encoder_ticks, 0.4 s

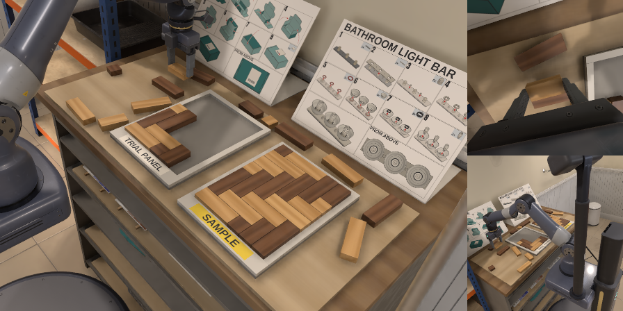R joints -12 55 55 0 70 9, 635 119 69, 0 0 -100, 4 -100 0, 69. Torso joints 526. Base. Camera -100 -798 741, 56 51 -65, 72 -69 8
1915,2671,2676,2047,2845,2154,69,526,0,0,2048

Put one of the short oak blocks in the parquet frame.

1987,2589,2790,2046,2814,2097,59,526,0,0,2048
